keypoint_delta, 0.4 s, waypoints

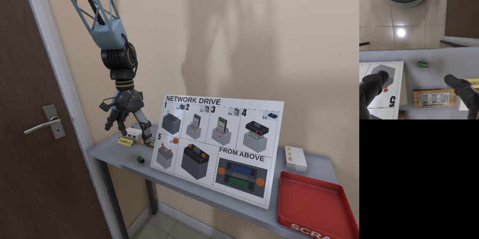R -197 267 556, -3 100 2, -81 -4 58, 104, tips 0 -69 176, 30 124 158, 0 58 178, -30 124 158. Camera 412, -3 37 93, 100 8 0

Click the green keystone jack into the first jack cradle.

R500541511471501515527500493t500513500i500501499m500482500r500501499
